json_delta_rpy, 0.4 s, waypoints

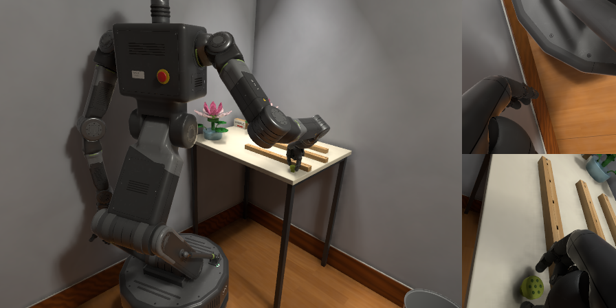R 199 -476 788, 0 0 -100, 77 64 0, 25, tips 15 19 124, 15 75 126, 6 44 74, -10 40 66, -21 39 60. L -154 288 415, -67 10 -73, -74 -3 67, 96, tips 15 12 123, 21 -106 124, 4 -106 125, -13 -107 122, -28 -104 102. Base. Camera -910 -615 1256, 87 33 -36, 37 -93 3

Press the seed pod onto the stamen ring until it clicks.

{"right": {"position": {"x": 0.1, "y": -0.1, "z": 0.0}, "grip": 0.14, "thumb": {"thumb_x": 0.1, "thumb_y": 7.1, "thumb_z": 0.0}, "index": {"index_x": 0.2, "index_y": -10.4, "index_z": -0.9}, "middle": {"middle_x": -0.1, "middle_y": 0.1, "middle_z": 0.2}, "ring": {"ring_x": -0.1, "ring_y": 0.1, "ring_z": -0.6}, "little": {"little_x": -0.6, "little_y": 0.1, "little_z": -0.7}}, "left": {"position": {"x": 0.0, "y": 0.0, "z": 0.1}}, "base": {"forward": 0.1, "left": 0.1, "turn_left": 0.0}}
